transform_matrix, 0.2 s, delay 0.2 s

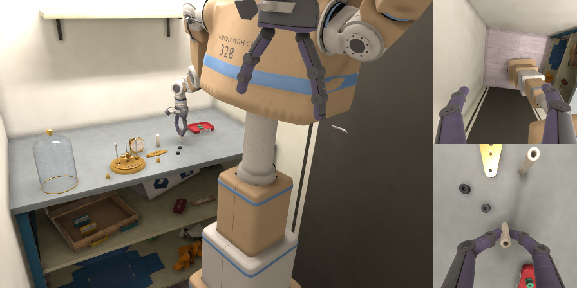R -140 -635 859, 0 0 -100, -4 -100 0, 9, tips 0 -12 145, 0 13 146. L 331 307 1368, 0 0 -100, 0 -100 0, 126, tips 0 75 146, 0 -74 147. Base. Camera 705 601 1507, -60 -68 -43, -76 65 4
right matrix: 0.999 -0.036 0.002 -0.140 -0.036 -0.999 0.004 -0.635 0.001 -0.004 -1.000 0.859; gripper: 0.009; thumb: 0.000 -0.012 0.145; index: 0.000 0.013 0.146
left matrix: 1.000 0.000 -0.002 0.331 0.000 -1.000 0.001 0.307 -0.002 -0.001 -1.000 1.368; gripper: 0.126; thumb: 0.000 0.075 0.146; index: 0.000 -0.074 0.147
base: 0.000 0.000 0.000

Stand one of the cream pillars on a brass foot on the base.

right matrix: 0.999 -0.036 0.002 -0.073 -0.036 -0.999 0.006 -0.626 0.002 -0.006 -1.000 0.913; gripper: 0.000; thumb: 0.000 0.003 0.139; index: 0.000 -0.010 0.135
left matrix: 1.000 0.000 -0.001 0.332 0.000 -1.000 0.000 0.307 -0.001 0.000 -1.000 1.368
